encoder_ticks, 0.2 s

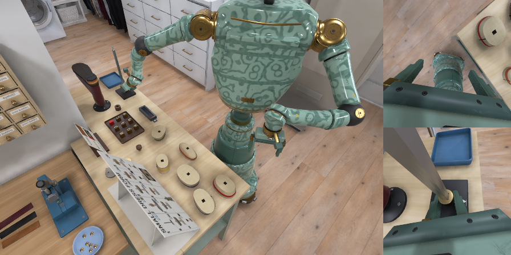R joints 6 71 -116 53 20 -26 29, -96 -791 834, -25 -66 -70, -93 36 0, 29. L joints 45 31 -75 116 85 -117 118, 328 101 960, 6 0 -100, 2 -100 0, 110. Torso joints 477. Base. Camera 942 -81 1722, -66 -15 -74, -23 97 0
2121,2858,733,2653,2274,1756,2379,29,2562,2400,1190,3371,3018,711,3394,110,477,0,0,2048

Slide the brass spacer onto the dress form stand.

2122,2854,731,2645,2279,1768,2375,45,2563,2399,1189,3371,3019,710,3395,110,477,0,0,2048
